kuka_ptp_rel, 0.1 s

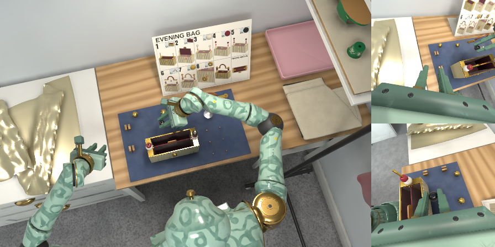R joints 88 37 -71 96 -104 77 -47, 558 -55 170, 11 64 -76, 98 -18 -1, 21. L joints 86 57 -54 121 -130 94 -3, 534 196 247, 51 -36 -78, -57 -82 1, 24. Torso joints 248. Base. Camera 148 23 1386, 29 -13 -95, -40 -92 0

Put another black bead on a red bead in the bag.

R: PTP_REL {A1 1.54, A2 -1.28, A3 0.02, A4 2.49, A5 -2.49, A6 0.24, A7 6.53}
R: GRIP(11.5)
